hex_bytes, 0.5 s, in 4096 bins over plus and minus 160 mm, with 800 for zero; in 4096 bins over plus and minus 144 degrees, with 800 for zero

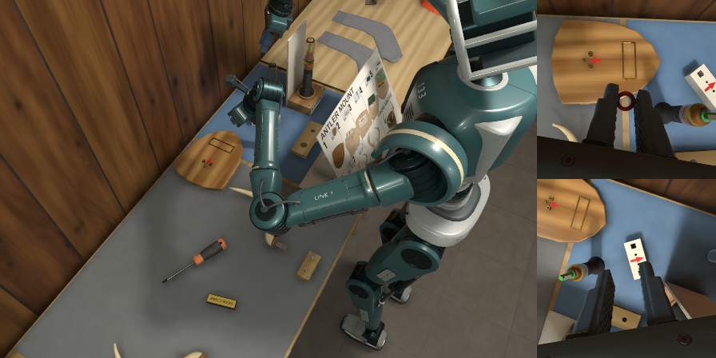R -26 861 1091, -36 93 -2, -4 0 100, 25. L -100 946 883, -42 83 37, 67 1 74, 17. Base. Camera 1187, -1 82 58, 100 1 0

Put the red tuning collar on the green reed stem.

800800800800800800C697B9CD176D7B9803865FFE800800800
